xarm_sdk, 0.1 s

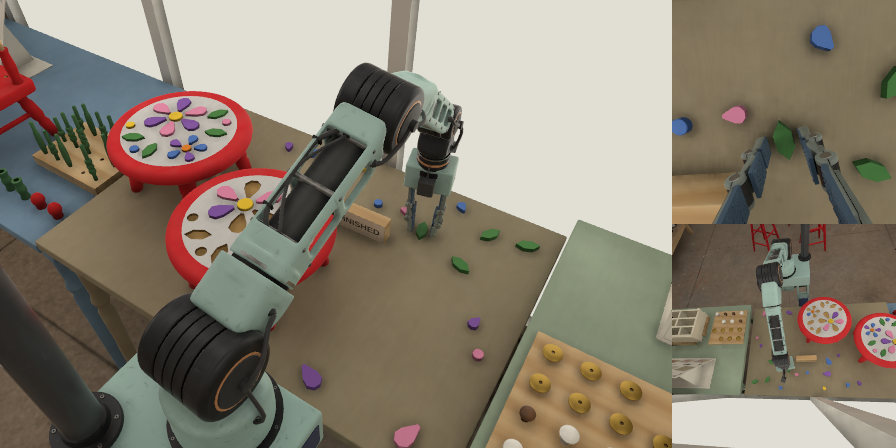R 651 11 28, 0 0 -100, 24 -97 0, 38. Base. Camera -148 -296 917, 57 38 -73, 55 -83 -1
arm.set_servo_cartesian([651.0, 11.2, 28.1, -179.9, 0.2, 13.7])
arm.set_gripper_position(237)
base.move(0.0, 0.0, 0.0)

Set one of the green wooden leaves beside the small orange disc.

arm.set_servo_cartesian([652.0, 11.3, 28.0, -179.9, 0.2, 14.2])
arm.set_gripper_position(3)
